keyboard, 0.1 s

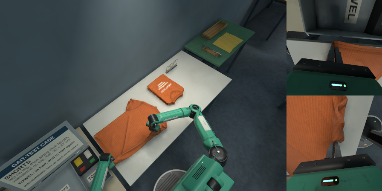R 35 1296 513, 1 100 0, 83 -1 -56, 4. L -322 1367 253, -1 100 0, -61 -1 79, 4. Base. Camera 2240, -3 82 56, 100 4 0

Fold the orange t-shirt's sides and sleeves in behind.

R> a8 f1 w9 q1 z2 L> a3 f1 w4 x4
